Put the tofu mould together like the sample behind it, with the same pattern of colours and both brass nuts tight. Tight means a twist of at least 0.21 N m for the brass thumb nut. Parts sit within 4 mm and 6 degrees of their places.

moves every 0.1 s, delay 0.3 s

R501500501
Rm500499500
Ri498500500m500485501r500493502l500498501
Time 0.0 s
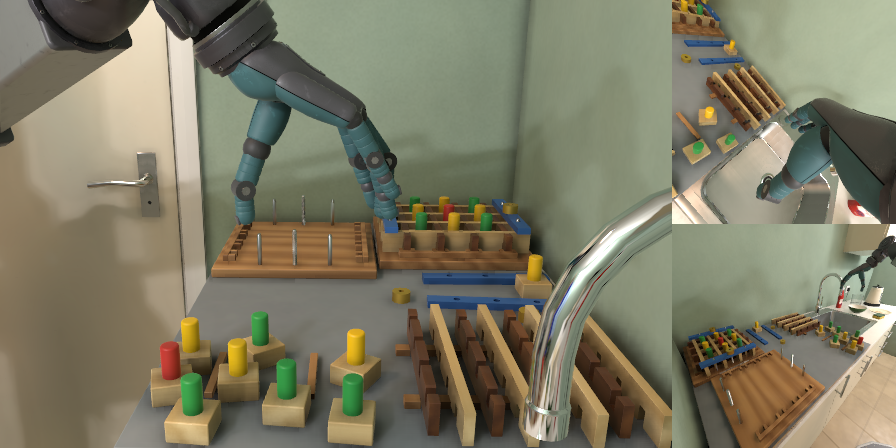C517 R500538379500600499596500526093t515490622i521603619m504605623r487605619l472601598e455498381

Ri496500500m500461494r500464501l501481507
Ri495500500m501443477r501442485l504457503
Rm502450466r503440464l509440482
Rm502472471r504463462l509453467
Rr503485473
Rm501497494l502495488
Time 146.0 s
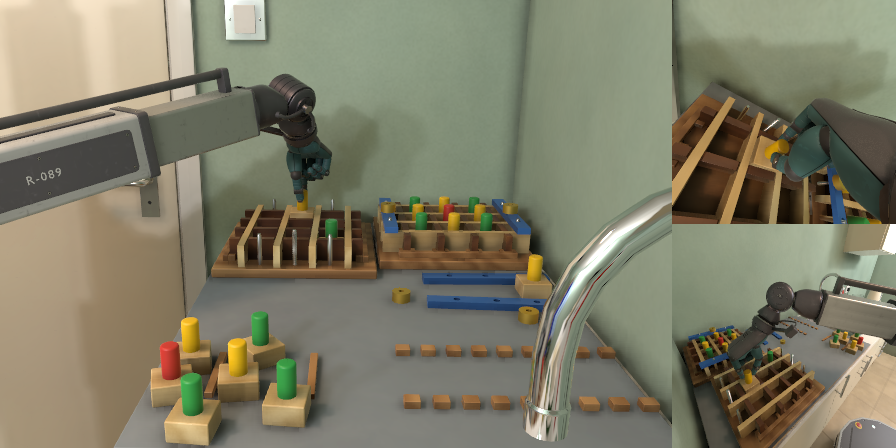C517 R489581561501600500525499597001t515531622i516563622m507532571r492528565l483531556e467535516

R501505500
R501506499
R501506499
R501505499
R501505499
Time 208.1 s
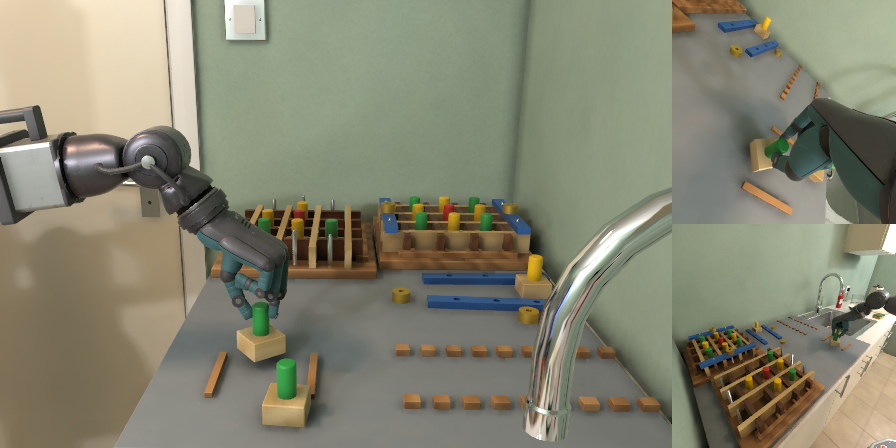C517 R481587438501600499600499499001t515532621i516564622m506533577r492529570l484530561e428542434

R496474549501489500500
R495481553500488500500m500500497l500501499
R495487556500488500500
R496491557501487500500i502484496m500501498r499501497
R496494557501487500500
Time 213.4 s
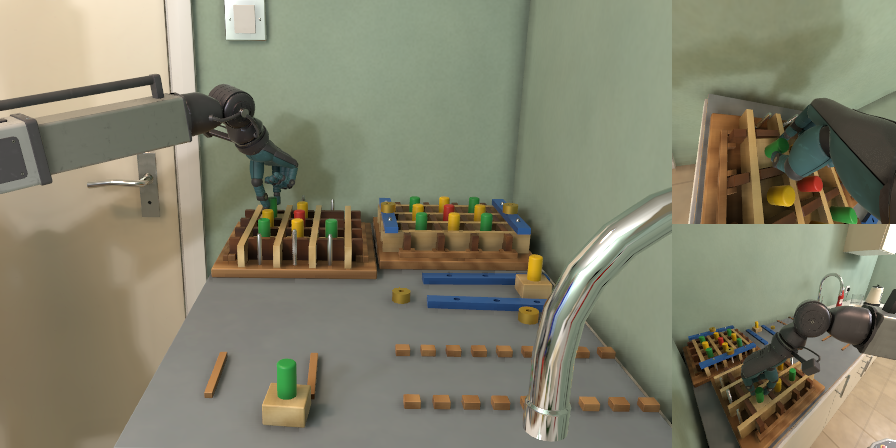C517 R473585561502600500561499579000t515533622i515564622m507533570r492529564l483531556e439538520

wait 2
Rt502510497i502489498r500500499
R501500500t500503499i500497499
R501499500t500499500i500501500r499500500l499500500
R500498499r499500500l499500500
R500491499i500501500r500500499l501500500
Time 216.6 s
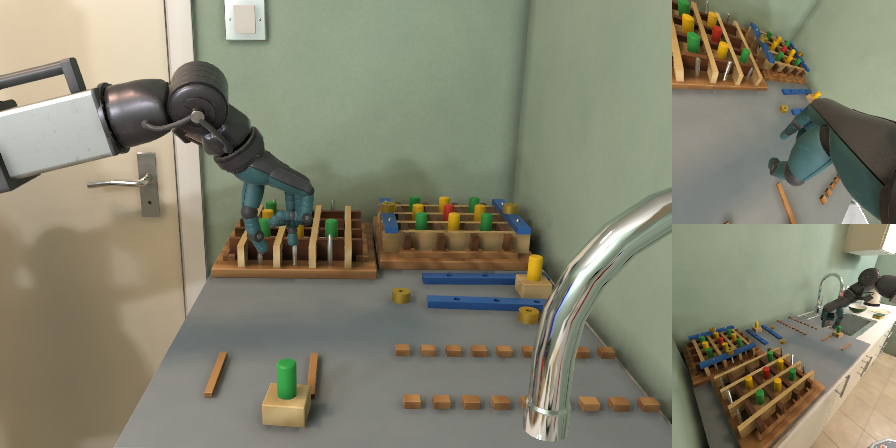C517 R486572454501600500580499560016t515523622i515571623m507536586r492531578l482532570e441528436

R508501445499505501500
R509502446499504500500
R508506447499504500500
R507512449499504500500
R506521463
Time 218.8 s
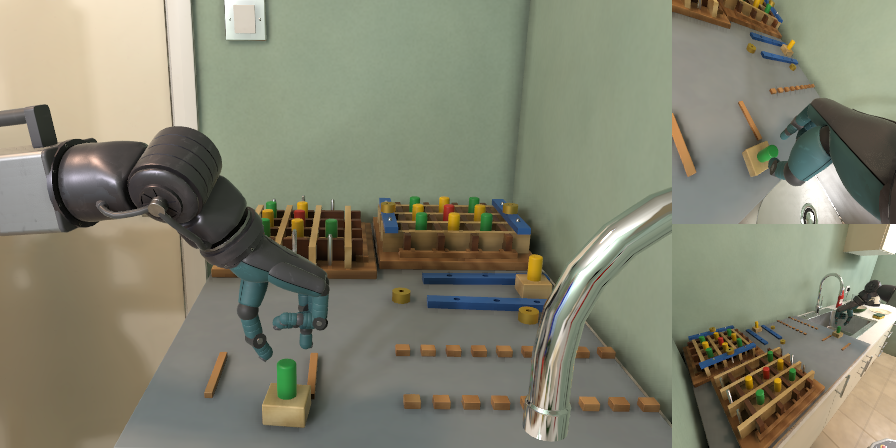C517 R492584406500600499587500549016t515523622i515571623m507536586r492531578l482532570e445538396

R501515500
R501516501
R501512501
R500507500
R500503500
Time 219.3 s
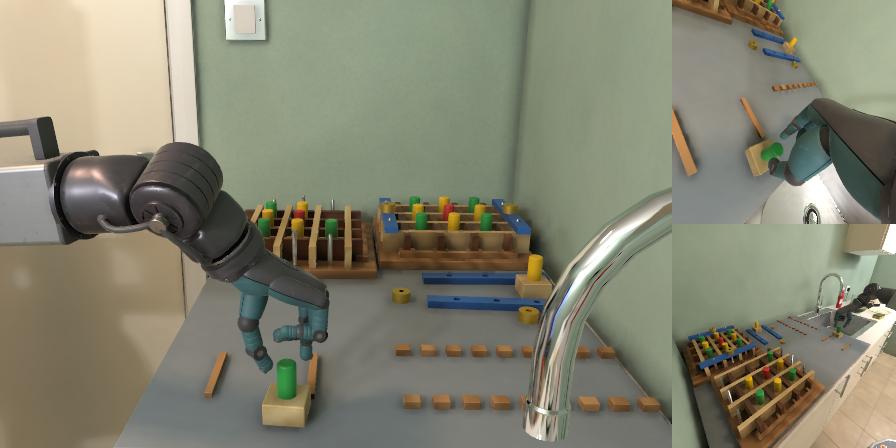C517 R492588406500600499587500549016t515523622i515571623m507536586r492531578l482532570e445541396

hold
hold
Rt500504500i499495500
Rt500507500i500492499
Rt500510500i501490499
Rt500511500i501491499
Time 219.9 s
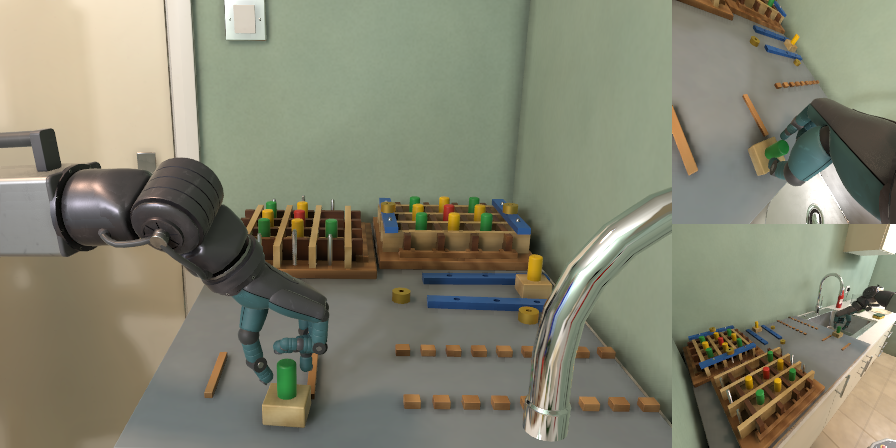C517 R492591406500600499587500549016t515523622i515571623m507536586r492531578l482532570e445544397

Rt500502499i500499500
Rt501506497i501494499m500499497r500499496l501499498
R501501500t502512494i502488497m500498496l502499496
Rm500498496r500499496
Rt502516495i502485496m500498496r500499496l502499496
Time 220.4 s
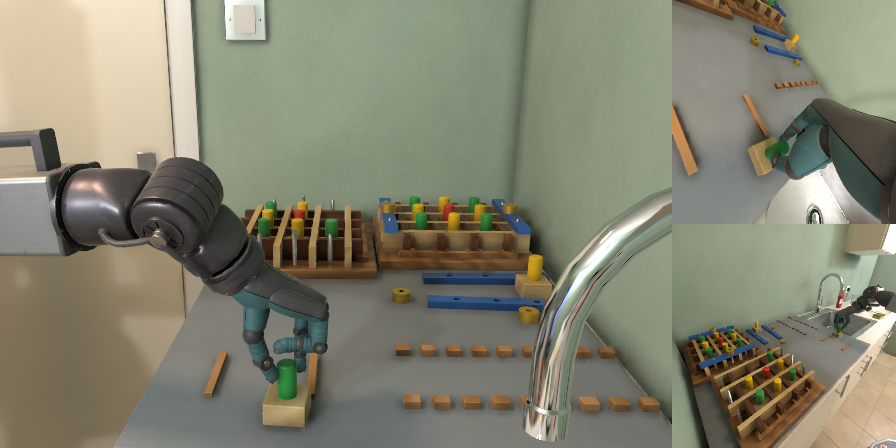C517 R492591406500600499587500549005t515530623i516564622m507536586r492531578l482532570e445544397

Rm500498496r500499496l501499496
R501498500m500499496r500499496l501499496
R501494500m500499496r500499496l501500496
R501484502t501514495m500499496r500499496l501500497
R501472505m500499496r500499496l501500497
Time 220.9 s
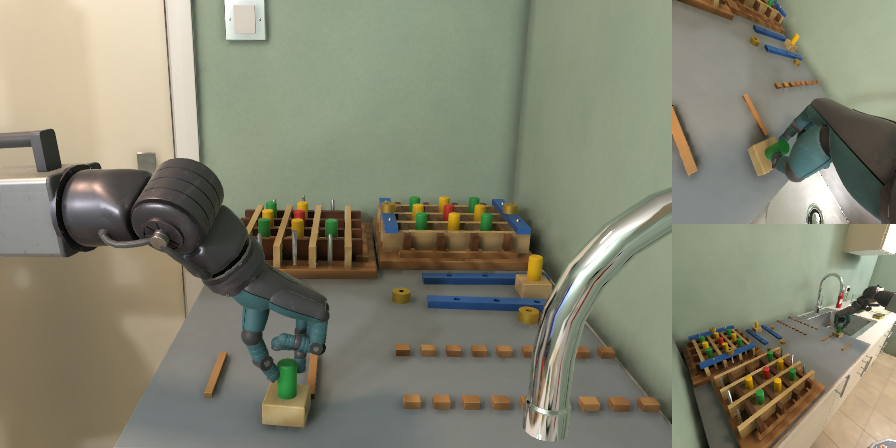C517 R492591406500600499587500549002t515532621i516563622m507533580r492530573l483530564e445544397

R501464515m500499496r500499496l500500498
R502462528499499500500m500499496r500500496
R503467540
R504474548500499500500m500500497r499500497l500501499
R504481552
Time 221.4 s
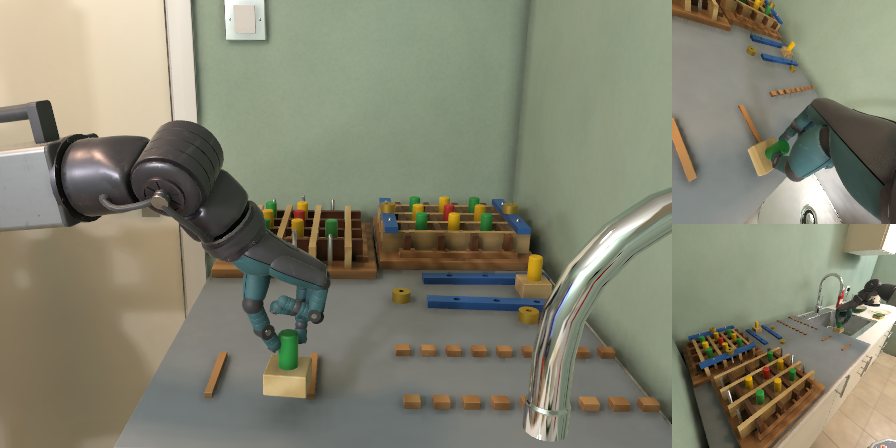C517 R492581409500600499587500549001t515532621i516563622m507532574r492528567l484530559e446535399

R504486554501499500500
R504490554
R504494555500499500500
R505496555500498500500
R505497556
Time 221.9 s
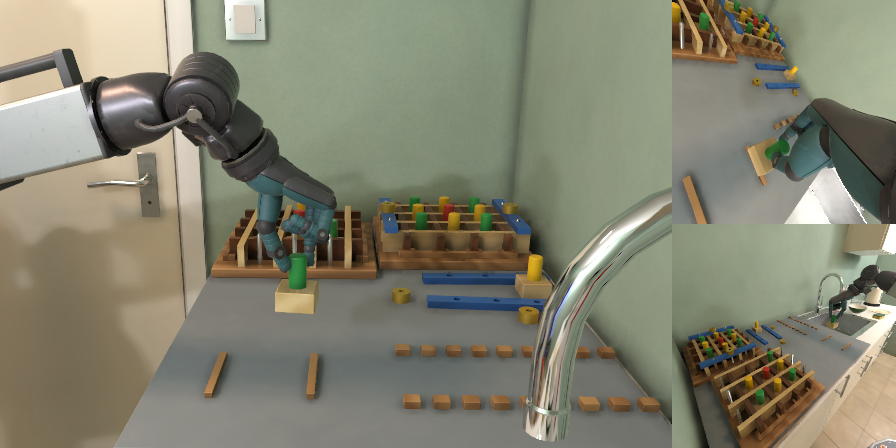C517 R494568433501600499587500550001t515532621i516563622m507532570r492528565l483531557e447524419

R504499555501499500500
R504500555
R504500555501499500500
R504500555
R504500555501499500500
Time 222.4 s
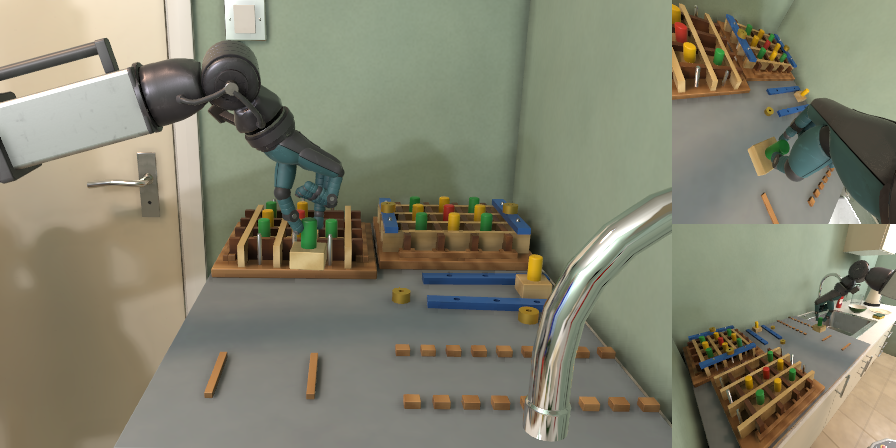C517 R496566462500600498585501552001t515532621i516563622m507532570r492528565l483531557e450522443

R504500555501499500500
R505500555
R505500555500499500500
R504500555500498500500
R504500555
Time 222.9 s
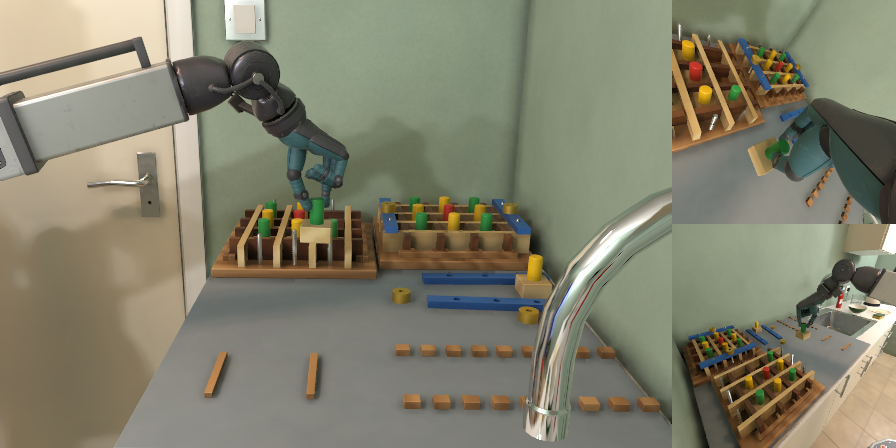C517 R498566491500600499585500553001t515532621i516563622m507532570r492528565l483531557e453522467

R504499554501499499500
R504499554501499499500
R504500554
R504500555501499500500
R504501555
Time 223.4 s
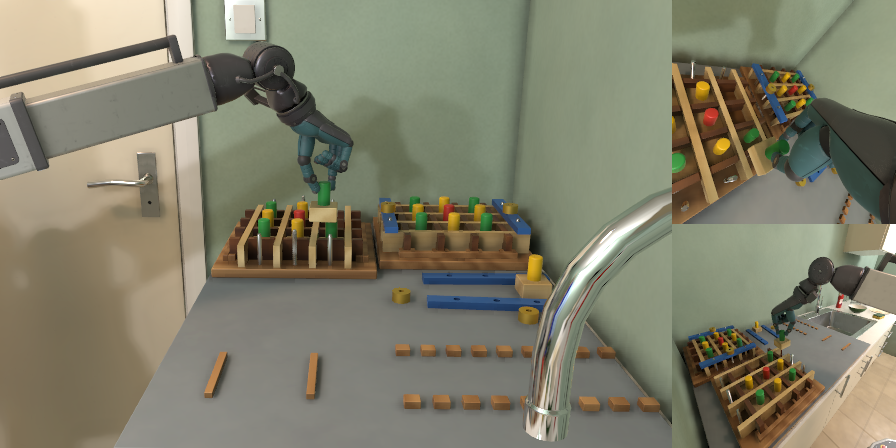C517 R500566517500600498584501555001t515532621i516563622m507532570r492528565l483531557e457522492

R505504554501499500500
R504509548
R503515538500499500500
R502517524
R501516510
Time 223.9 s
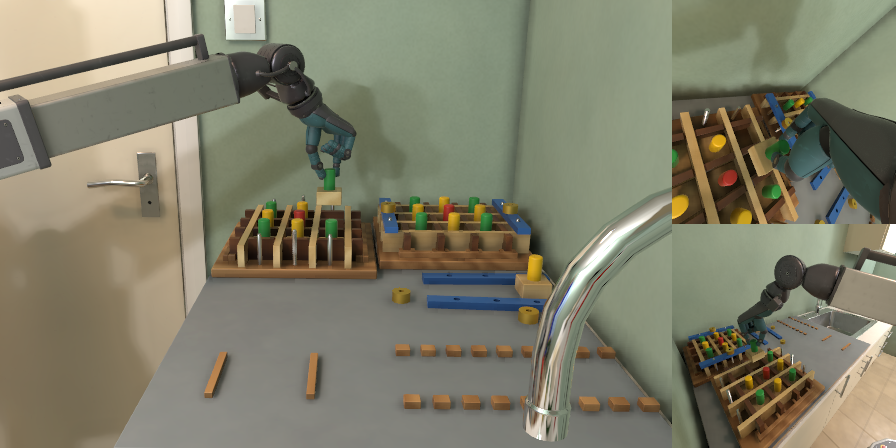C517 R503567549500600499583500556001t515532621i516563622m507532570r492528565l483531557e461522518

R501510502
hold
R501501499
Rt502514496i502484496m500501499r500501498
hold
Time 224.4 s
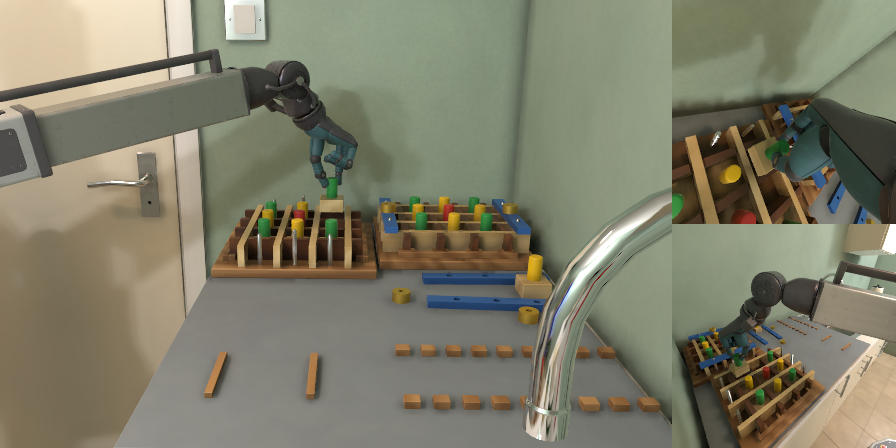C517 R504574561500600499582500557001t515532621i516563622m507532570r492528565l483531557e462528528

hold
R500499498
R500499497t503517494i502487496
hold
hold
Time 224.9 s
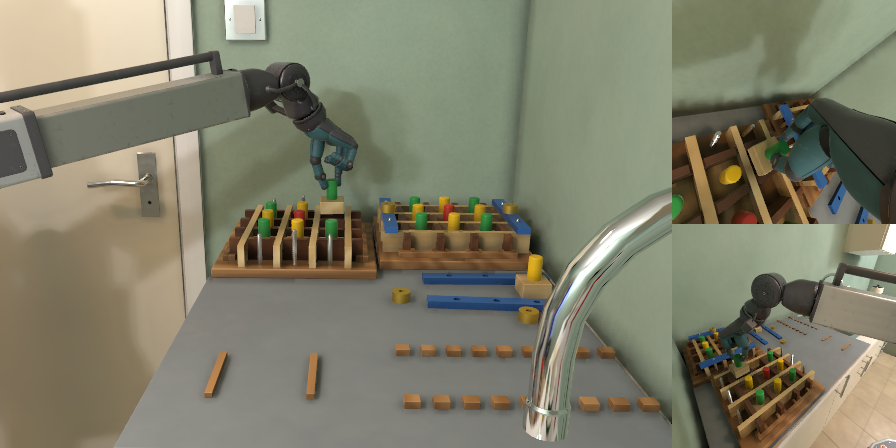C517 R504575561501600499582500557002t515530622i516561622m507533570r492529564l483531557e462529528

hold
hold
R501500499
R502502500499500500500
R503504500498500501500
R502505500498500501500
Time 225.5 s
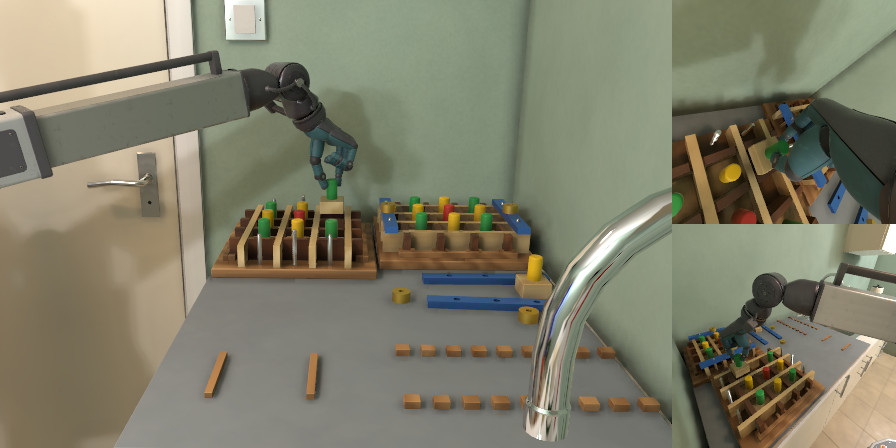C517 R504575561501600499582500557002t515531622i516562622m507533570r492529564l483531557e462529528

R501505499
R500505499
R501505499
R501505499
R501505499
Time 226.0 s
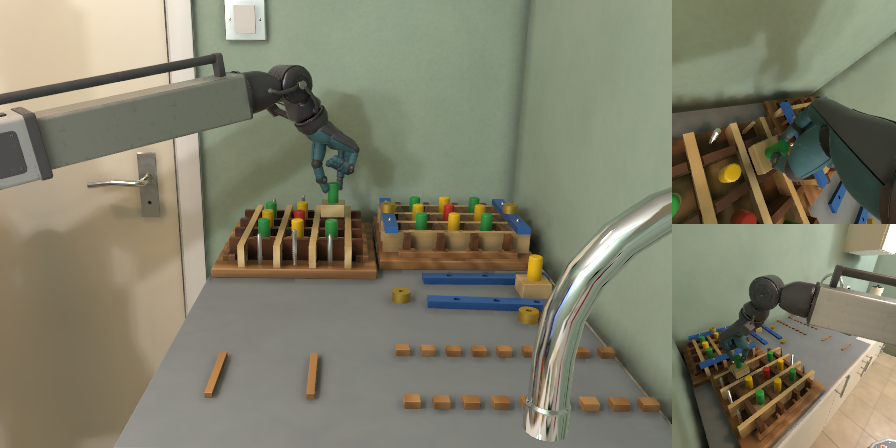C517 R504577561500600497582502557002t515531622i516562622m507533570r492529564l483531557e463530529

R500505499
R500505499
R500506499
R501506499
R501506500
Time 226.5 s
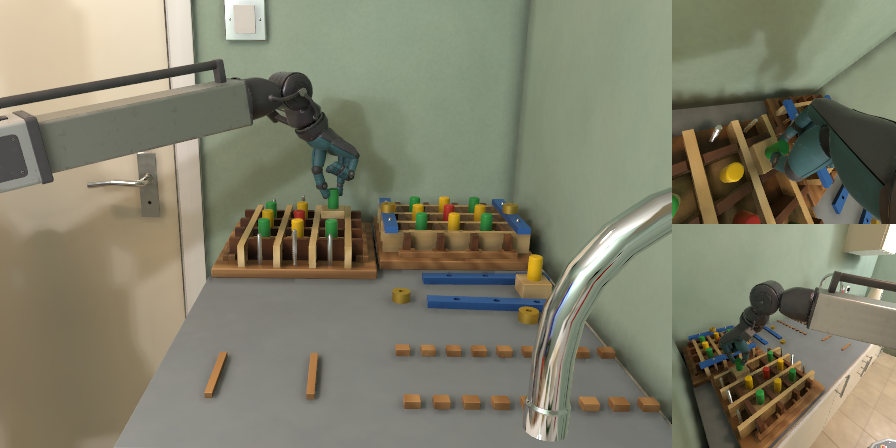C517 R504580561500600497582502557002t515531622i516562622m507533570r492529564l483531557e463533529

R501505499
R500505499
R500505499
R500505499
R501505499
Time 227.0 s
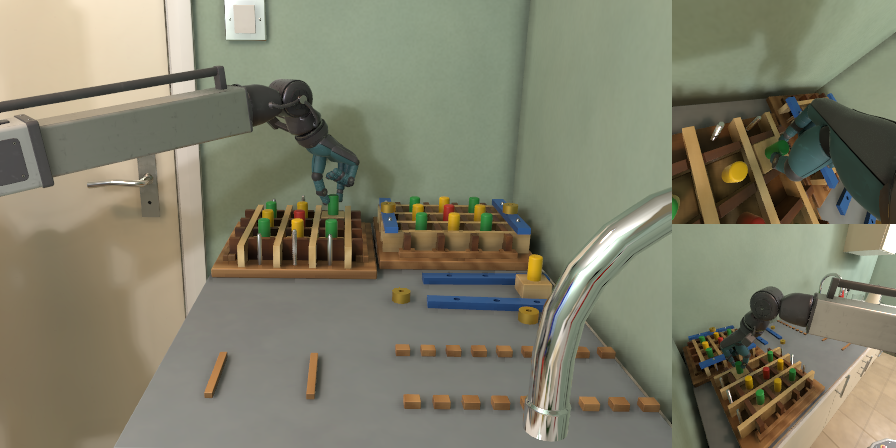C517 R504583561500600497582502557002t515531622i516562622m507533570r492529564l483531557e463535529

R501505499
R500506499
R500504499t501515495
hold
hold
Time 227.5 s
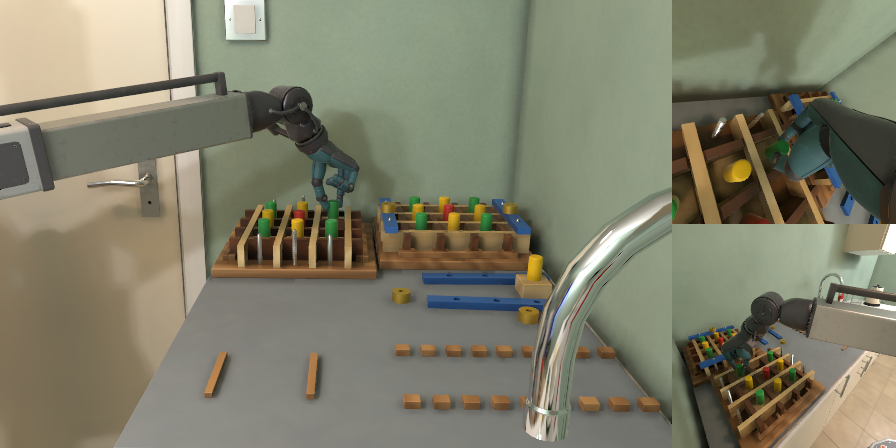C517 R504586561500600497582502557002t515531622i516562622m507533570r492529564l483531557e463538529

Rt501510497i501490498r500500499
R501500499t500502500i500498500r500500499
R501499499t500499500i500501500r499500500l499500500
R501498499r499500500l499500500
R500491499t500500499i500501500r500500499l501500500
R501483497t500499500i500501500r501500500l501500500
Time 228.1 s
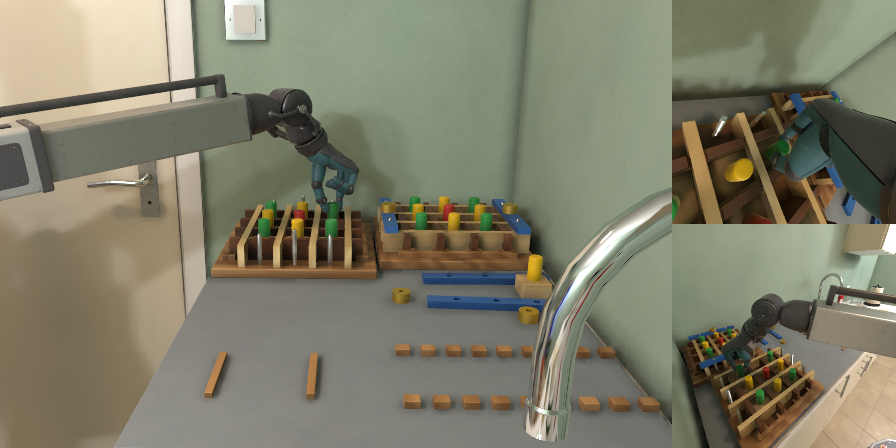C517 R504587561500600497582502557002t515531622i516563622m507533570r492529564l483531557e463539529

R507478487501500499500t500496500i500504500
R514478474502501497500t500495500i500505500m500500503r500500502l500500502
R521486462503502496500t500495500i499505500m500502506r499501507l500500504
R524494455504503495500i499504501m500502508r499501505l500500507
R526499452504503495500m499502511r499502509l500500509
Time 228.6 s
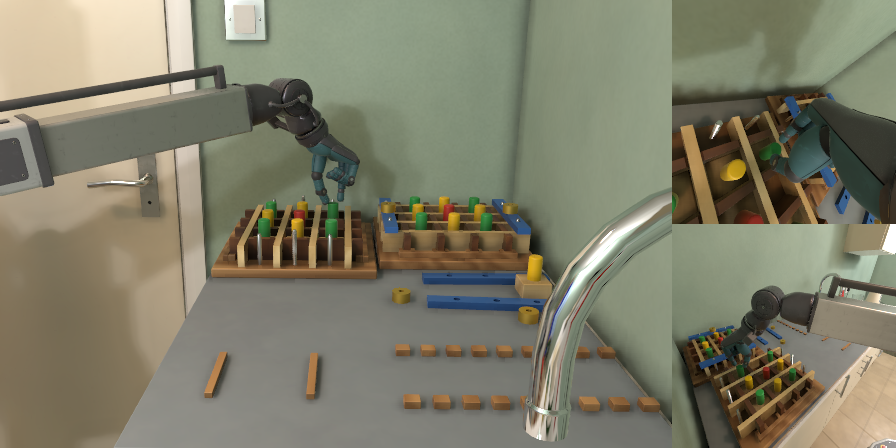C517 R504582560500600497582502557005t515529622i516565622m507533570r492529564l482531556e464534527

R526500451504503495500r500501507l500501509
R526500452504503494500m500501504
R525500453503503494500m500501503r500501503
R522500458503502495500m500501503l500501502
R519501465503502496500l500501502
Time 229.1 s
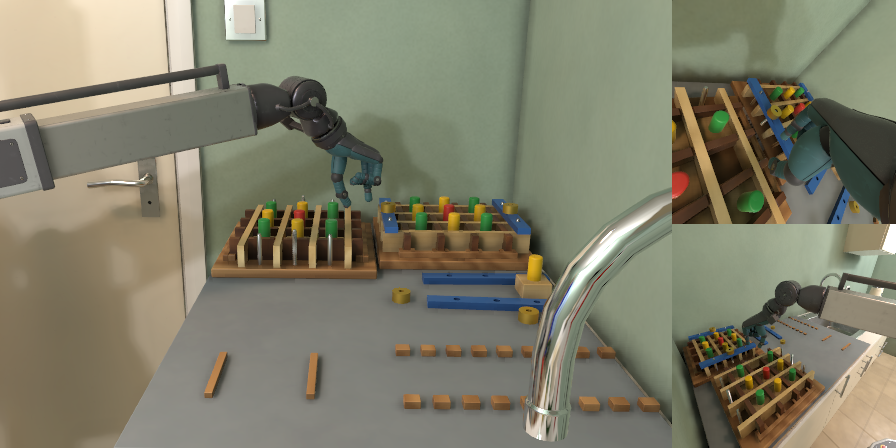C517 R517578537508600503584491553015t515523622i515572623m506535582r491531575l482531566e469534506

R513503476m500501502
R507505486501501498500
hold
R501501498
hold
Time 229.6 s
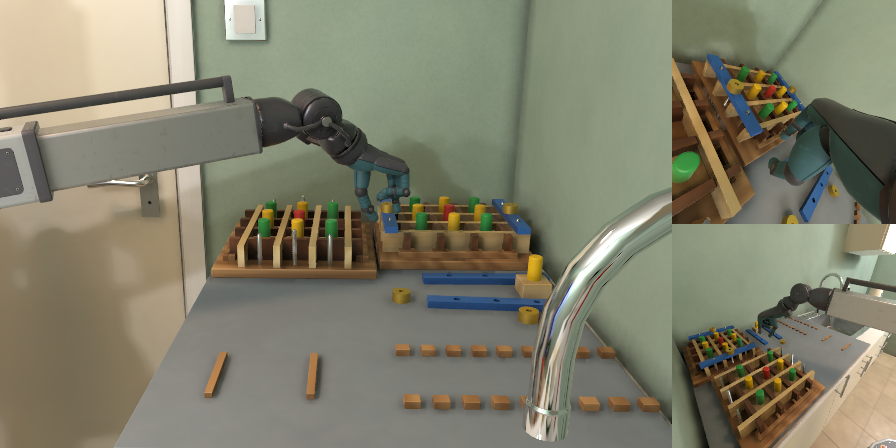C517 R527578519516598508585482549016t515523622i515572623m506536586r491532578l482532570e474537488

hold
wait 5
B503498500
B511493500
B523486500
B535479500
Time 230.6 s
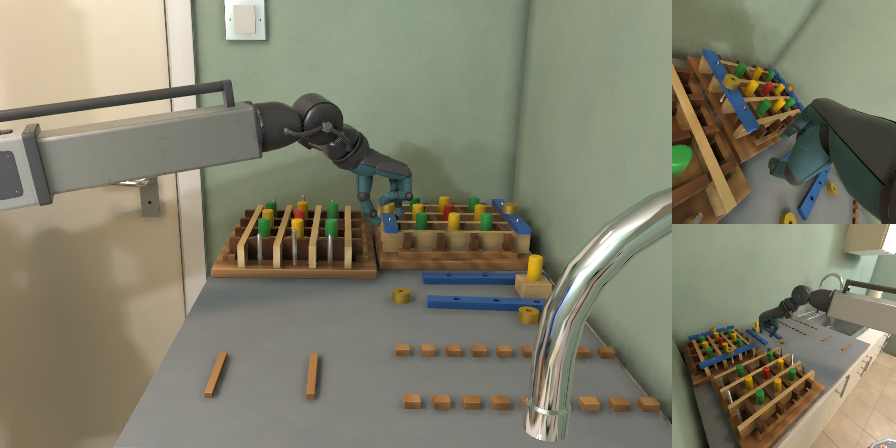C517 R528579516518598508585480549016t515523622i515572623m506537587r491532578l482532570e474538487

B544473501
R502501500 B551469501
B554467501
B554467500
B551469500
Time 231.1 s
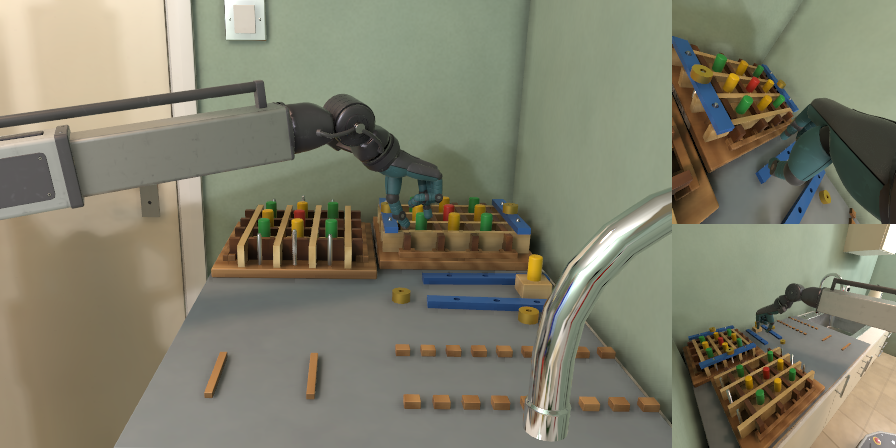C517 R543579512518598508585480549016t515523622i515572623m506537587r491532578l482532570e489538482

B545473500
B536479501
B524485501
B512493500
hold
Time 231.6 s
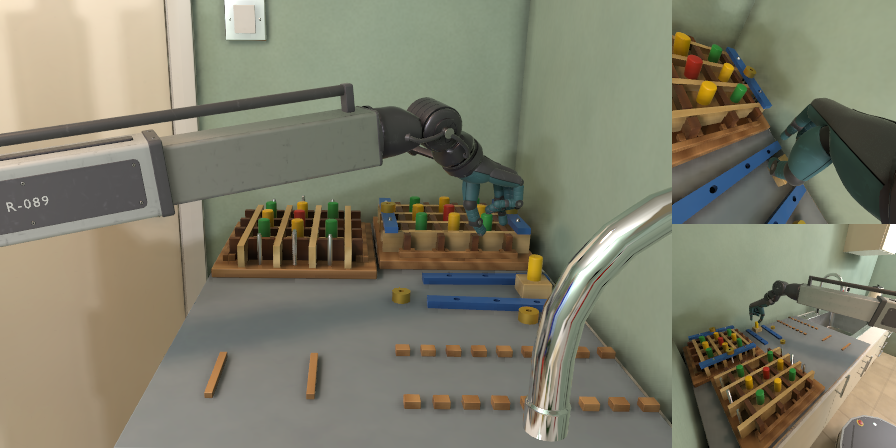C517 R574579504517598508585481549016t515523622i515572623m506537587r491532578l482532570e519538475

hold
hold
hold
R503497497500502501500
R505495495499504502500
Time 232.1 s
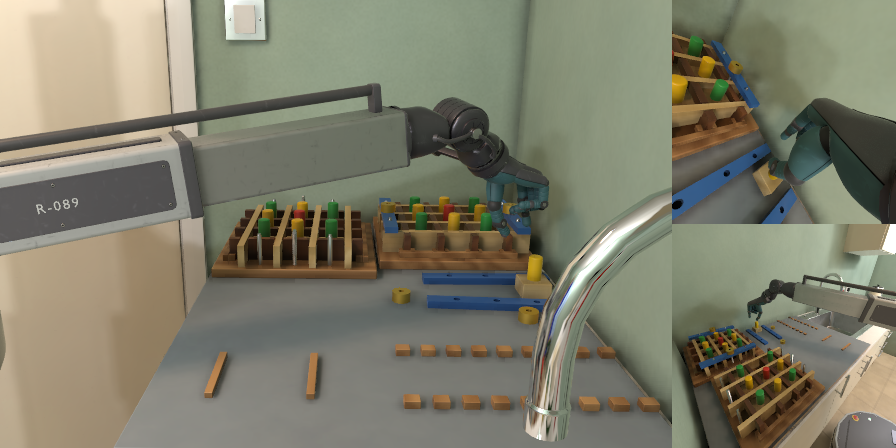C517 R580579503518598508585480549016t515523622i515572623m506537587r491532578l482532570e526538473

R508495492498507504500
R510498489497510506500
R513499487496511508500
R513500486496512508500
R512502487497511507500
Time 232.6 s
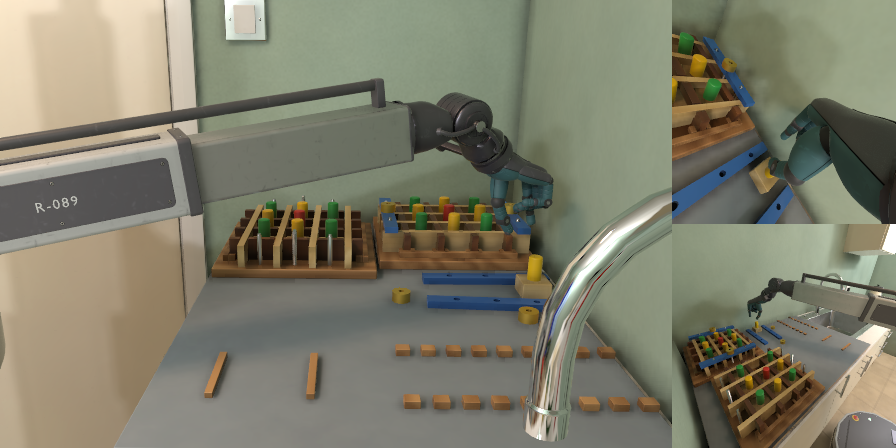C517 R581578502516598507587482546016t515523622i515572623m506537587r491532578l482532570e528536474

R510504489498509506500
R507507493499505504500
R503508497
R501506499499501500500
R500502499
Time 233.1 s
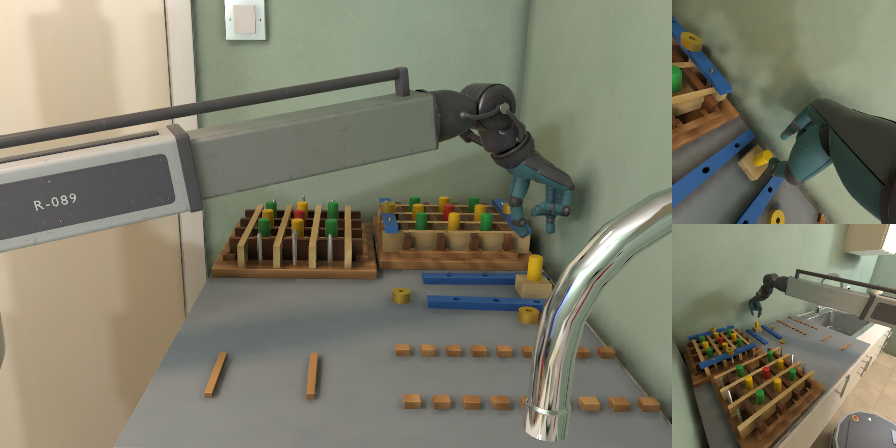C517 R587578495503600500596498527016t515523622i515572623m506537587r491532578l482532570e537532475

R500500499500500500500
hold
hold
R500506500
R500512500
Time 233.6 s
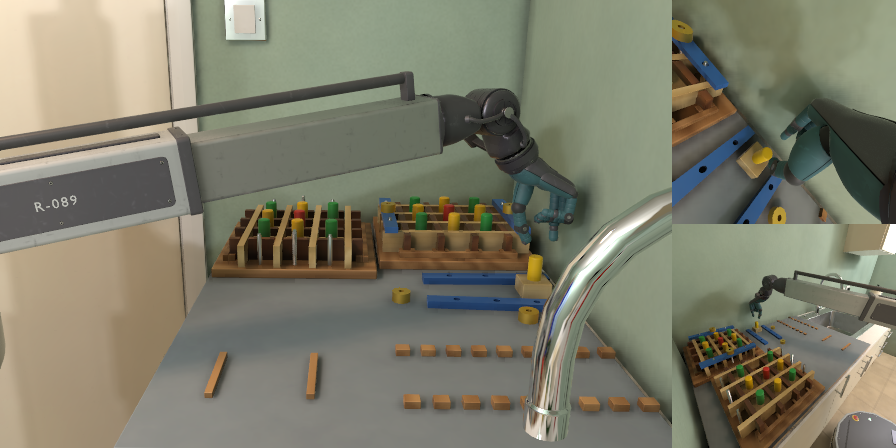C517 R588581494501600498597499525016t515523622i515572623m506537587r491532578l482532570e538534475

R500515500
R500515500501500501500
R500516500
R500516499
R500512499
